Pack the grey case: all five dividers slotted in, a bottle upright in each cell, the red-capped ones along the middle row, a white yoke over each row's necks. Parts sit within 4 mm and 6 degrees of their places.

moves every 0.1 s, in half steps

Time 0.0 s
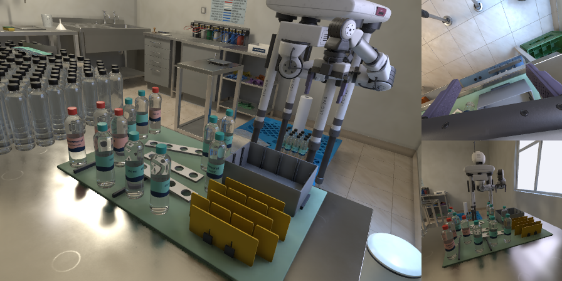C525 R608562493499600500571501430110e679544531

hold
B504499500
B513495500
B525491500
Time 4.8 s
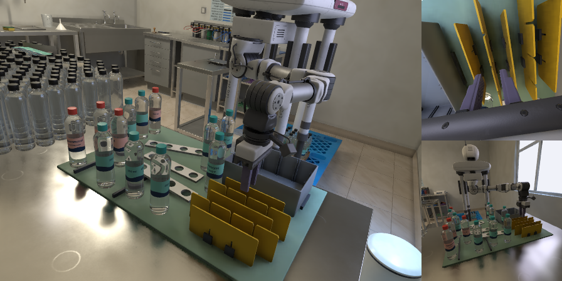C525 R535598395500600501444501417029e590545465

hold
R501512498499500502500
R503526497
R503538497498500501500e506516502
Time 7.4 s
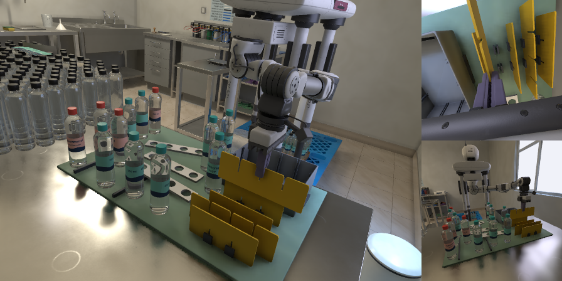C525 R543587397499600499444499417003e594545468

R572452541e557476547
R569468559e568464563
R558480574e566464568
R542492589e563484572
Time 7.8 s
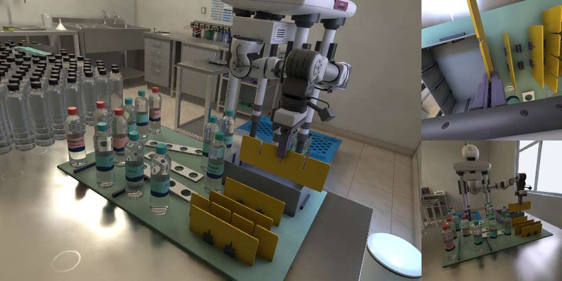C525 R557581411499600499444499417003e608539481

R527500597e557502570
R517506600e549506568
R514510599e546524567
R515512594e537534560
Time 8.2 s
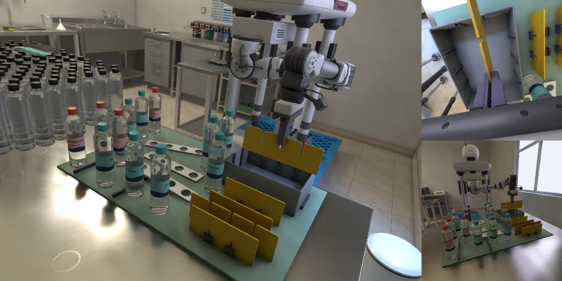C525 R561582433499600499444499417003e620541496

R515512579e533526559
R513510558
R511506536
hold
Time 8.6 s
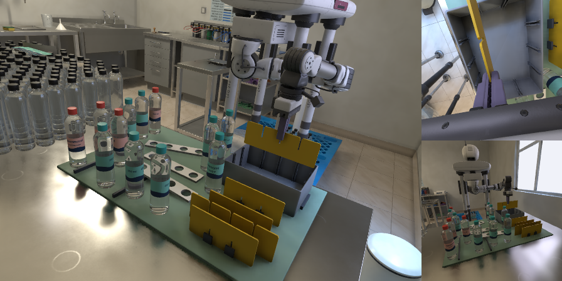C525 R564584444499600499444499417003e625545507

R501502502
hold
hold
R500510500
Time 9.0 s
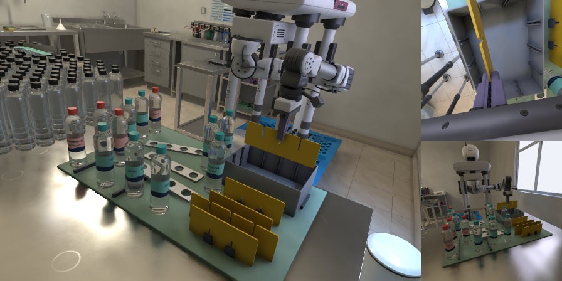C525 R564584444499600500444499417003e625545507

R498520501502498501500
R498528501
R500532500e500538500
R500532500e497552497
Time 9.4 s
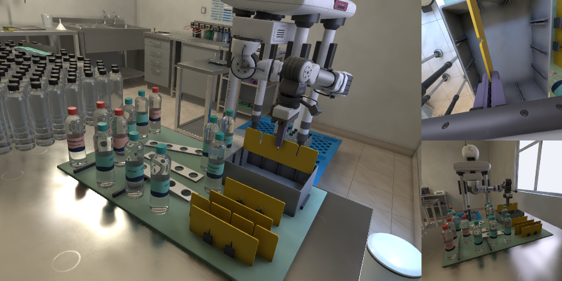C525 R563590444499600501445500417003e625550507

R500534500e496548499
R500544500e497548503
R500554500e495560505
R500560500e492570508
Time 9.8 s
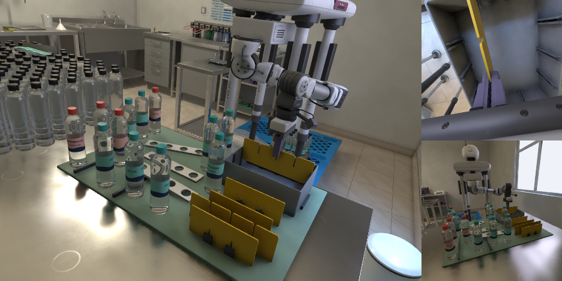C525 R563601444499600500445500417003e624562507

R500558500e485576508
R499546502e485566508
R499530502500500500526e488544505
R500516500e495520503
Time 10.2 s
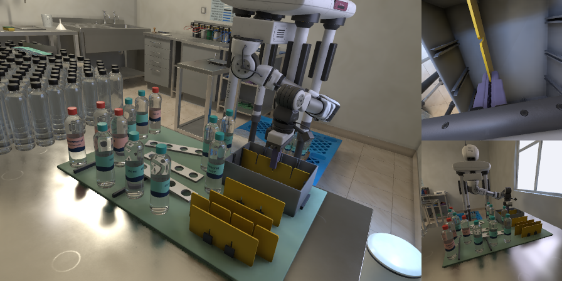C525 R563609444498600500445499417003e621575509

Re498504499
hold
hold
hold
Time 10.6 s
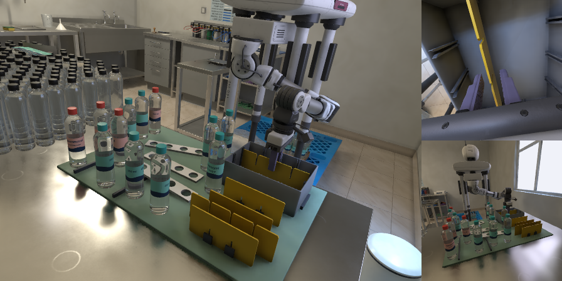C525 R563610444498600500445499417029e621576509

hold
hold
R500484500e507478498
R500468500e510462494
R497454495e513438489
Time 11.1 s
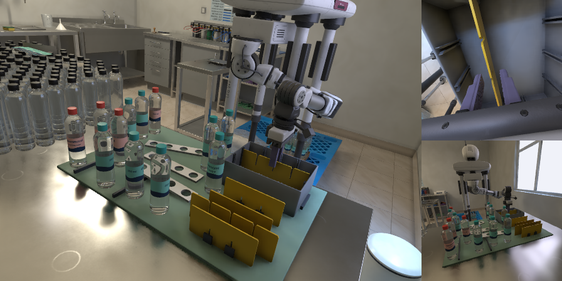C525 R563605444499600500445500417029e622572508

R493446488e513414483
R483454470e504406470
R472470453e488412453
R461480433e472426436
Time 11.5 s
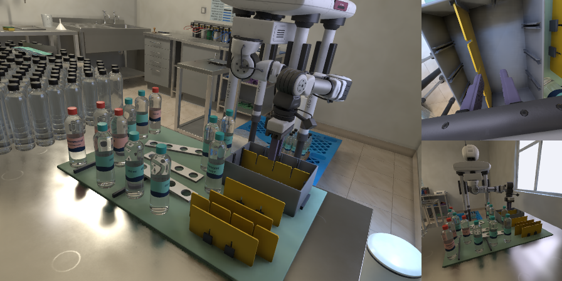C525 R559597436499600501445500417029e622553501

R452482420e458456422
R448486413498500499500e446482418
R448492413
R450496413
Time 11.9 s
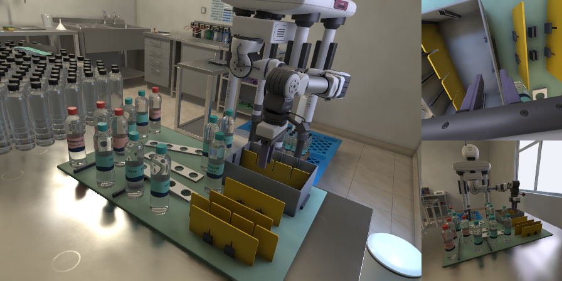C525 R548594417499600501445500417029e611546484

R450498413e434492432
R448504413e429492434
R448510413e426496440
R450514413e421504442
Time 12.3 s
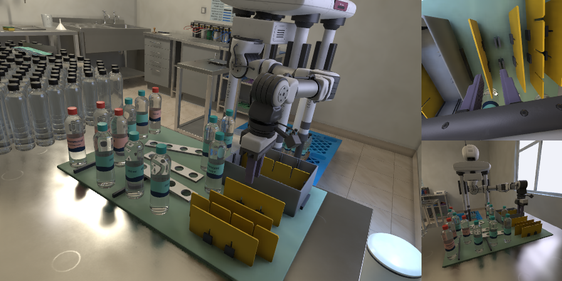C525 R536595398499600501445500417029e595545469

R451516416e417506448
R452520420e417504456
R458520426
R470514446
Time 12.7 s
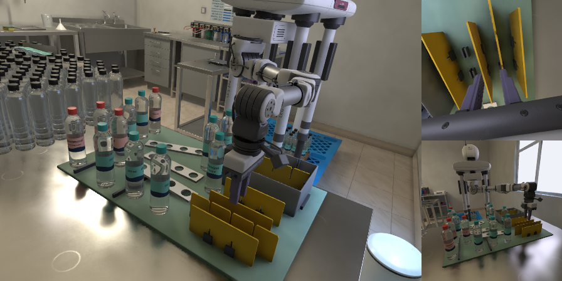C525 R526598381499600501445500417029e576545458

R481510465
R492506483
R497504495
hold
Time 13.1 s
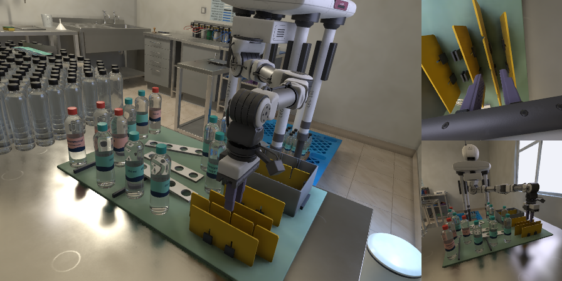C525 R524599378499600500445500417029e570546456

hold
hold
hold
R502518499
R502538499
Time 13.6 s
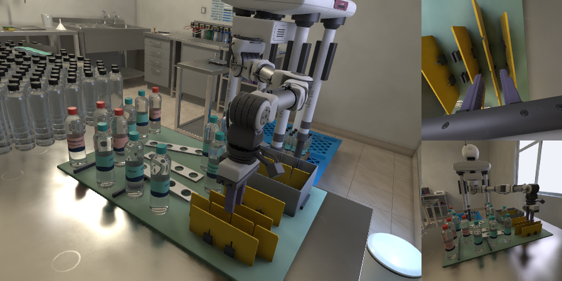C525 R525602378499600500445499417029e570547456

R502550501
R500548500500500500472
R500532500
R500512500
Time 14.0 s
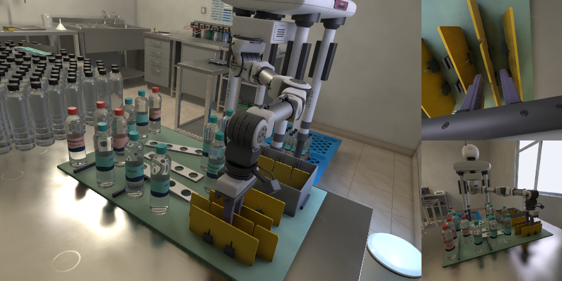C525 R525610378499600500445499417029e570552456

hold
hold
hold
hold
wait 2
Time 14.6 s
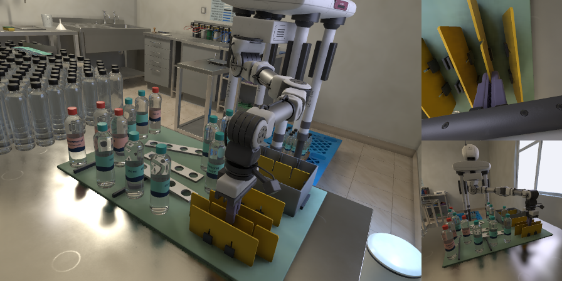C525 R525610378499600500445499417003e570552456

R500486500e502484501
R500466500
R504436501
R507416504
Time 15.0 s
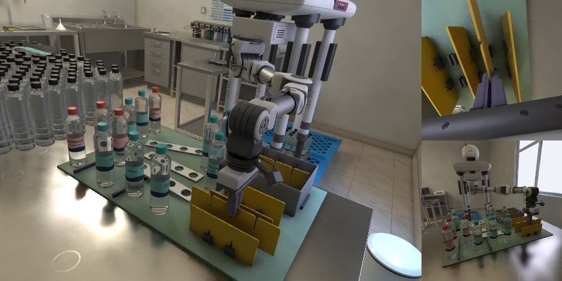C525 R525603378499600500445499417003e571548456

R524410511
R544416523e541454518
R564436537
R577456551
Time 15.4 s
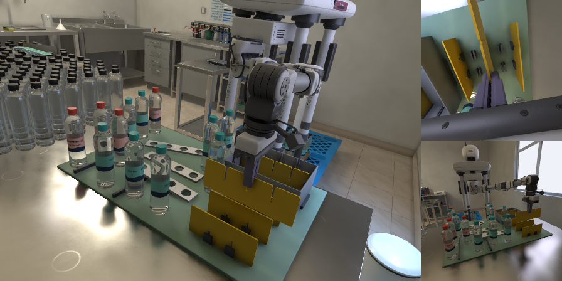C525 R534585383499600500445499417003e580539460

R578474561
R573482572e590494558
R564490584e586494564
R553494592e579502566
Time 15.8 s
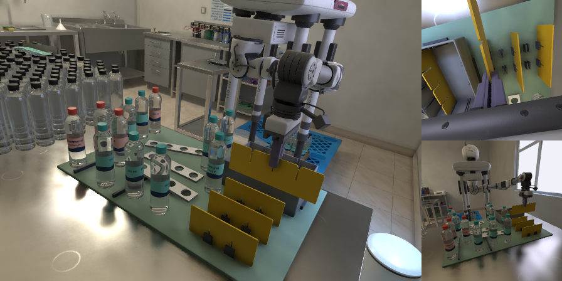C525 R550581398499600499445499417003e599538473

R537502598e572508568
R523508602e564512568
R513512601e556514566
R505512593e545498561
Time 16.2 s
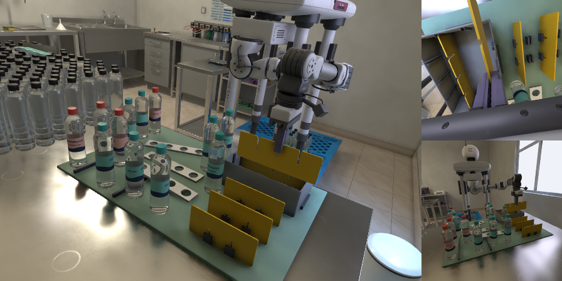C525 R556582420499600499445499417003e614540488

R499510570e530474548
R496508545e517478530
R496504522
hold
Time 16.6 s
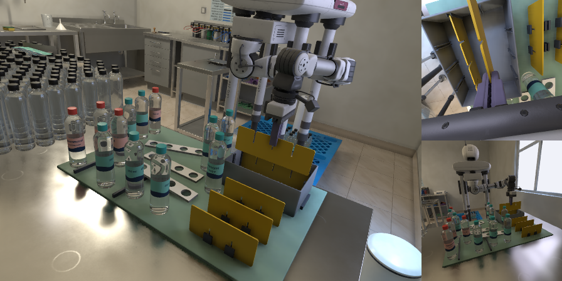C525 R556583431499600500445500417003e618537495

hold
hold
R500510500
R501522498
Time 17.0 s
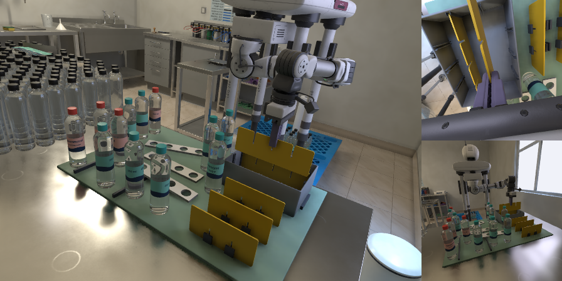C525 R556585431499600500445500417003e618537495

R501528498
R500530500
R500532500
R500536500e503514503
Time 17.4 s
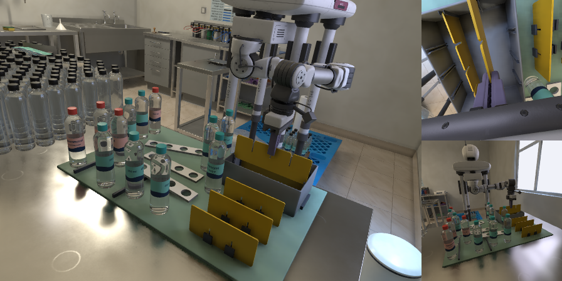C525 R556592431499600500445500417003e619541495

R500544500e503518503
R500552500e503522503
R500558500
R500558500
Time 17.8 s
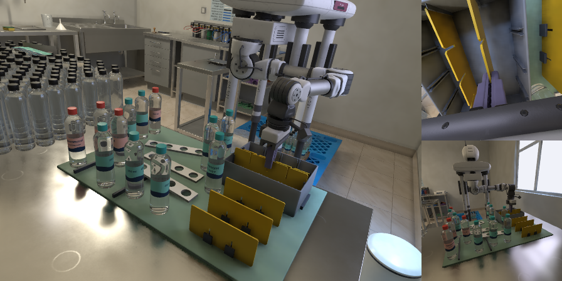C525 R556604431499600500445500417003e619546495

R500546500
R500530500499500502526
R500514500
R500504500500500500500
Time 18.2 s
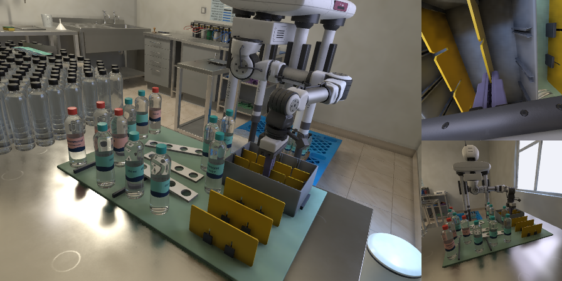C525 R555609431498600500445499417010e619550495

hold
hold
hold
hold
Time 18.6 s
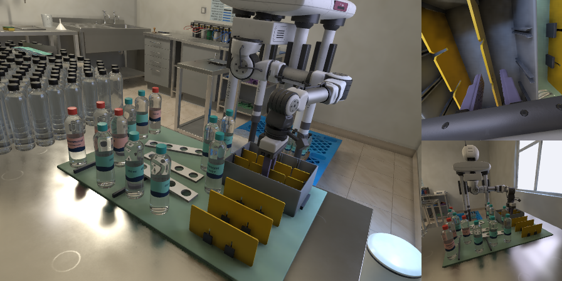C525 R555609431498600500445499417029e619550495

hold
R500486500
R500470500
R499454496
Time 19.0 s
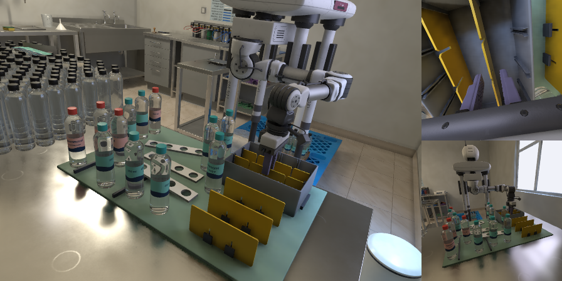C525 R555605431498600500445499417029e619549495

R495446488e491466487
R483456470e480470469
R472472451e471482456
R463488431e455490439
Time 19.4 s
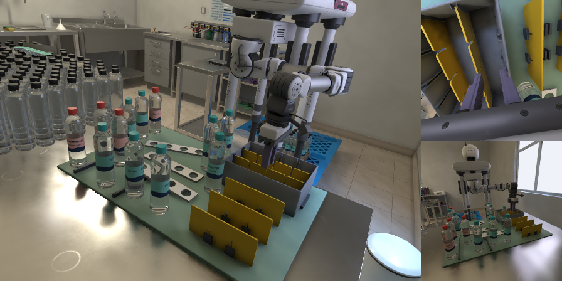C525 R551597423498600500445499417029e615543489

R456496419
R456504419
R462512427
R473516447
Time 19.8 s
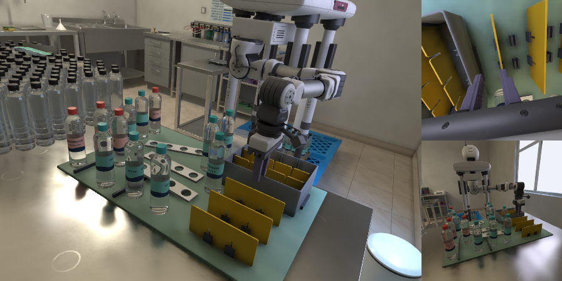C525 R543598406498600501445500417029e603544475

R483514466e475500478
R492510485498500499500
hold
R500500500
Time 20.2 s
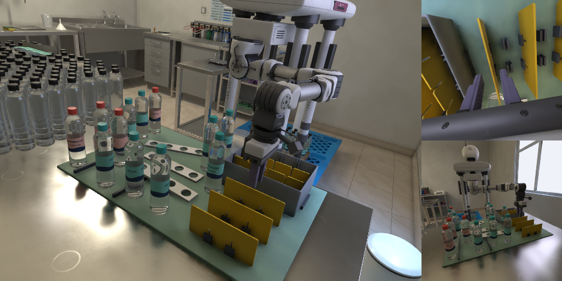C525 R541600403499600500445499417029e599544472

hold
R500502500
R500518500
R500536500
R500548500
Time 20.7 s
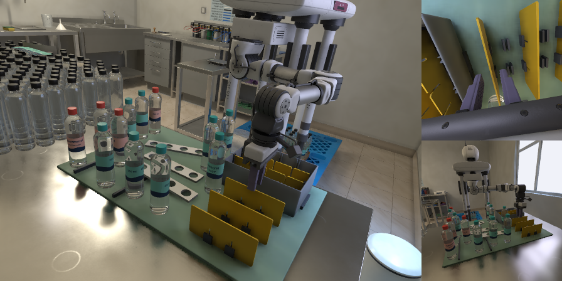C525 R541603403498600500445499417029e600547472

R500548500500500500472
R500530500
R502512501
R502504501
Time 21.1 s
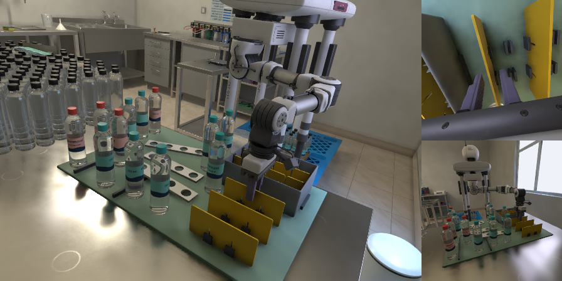C525 R541610403498600500445499417021e600550472

hold
hold
hold
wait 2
R500484500
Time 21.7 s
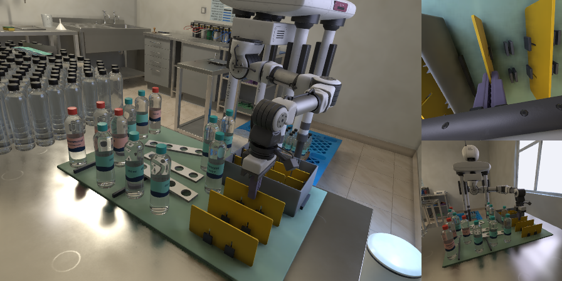C525 R541611403498600500445499417002e600551472

R500464500e499476498
R502438499500498500500
R509418498500494500500
R523414498500482500500e506452508
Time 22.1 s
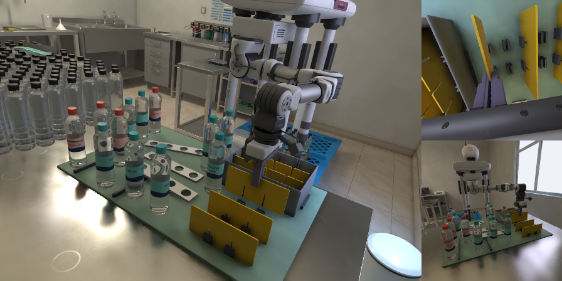C525 R542598403499600500446499416002e600544472

R535420495500472500500
R540436497500468500500
R542454499500464500500
R541468501500464500500
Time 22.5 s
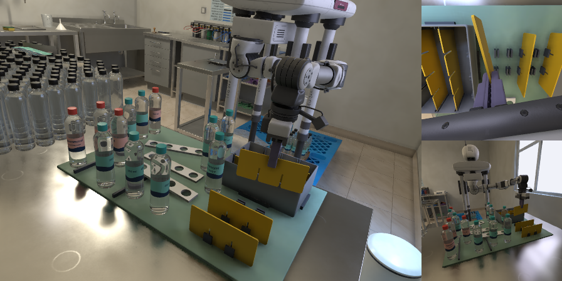C525 R550584402499600499468499405002e603537476

R540476505502464501500
R537484508502464501500e515482519
R535490510500464500500
R532492511500464500500
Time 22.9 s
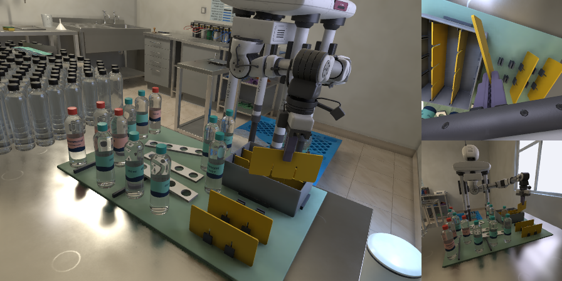C525 R559580404498600500495500400002e606534480

R529496514500464500500
R529498516501464498500
R526500520500464500500
R523500523500464500500e522496527
